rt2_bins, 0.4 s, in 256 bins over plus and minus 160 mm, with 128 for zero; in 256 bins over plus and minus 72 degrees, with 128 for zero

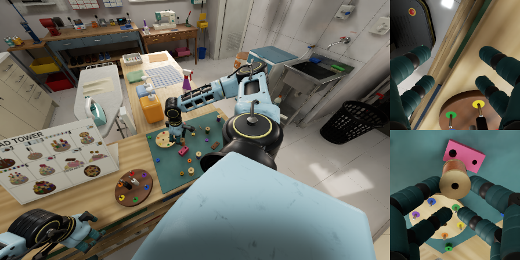R 372 -374 112, 0 -1 -100, -23 97 -1, 23, tips 19 -19 130, 19 20 131, -19 10 128, -19 -11 128. L 424 107 77, 0 0 -100, 99 -14 0, 48, tips 19 32 131, 19 -32 131, -19 -32 131, -19 32 131. Base. Head -60 50. Camera 91 -68 684, 32 -55 -77, -86 -51 0

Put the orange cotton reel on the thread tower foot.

0 167 194 126 128 128 127 236 128 128 128 128 128 127 128 128 128 128 128 129 128 128 128 128 128 128 146 128 128 128 128 128 128 128 128 128 128 128 128 128 128 128 128 128
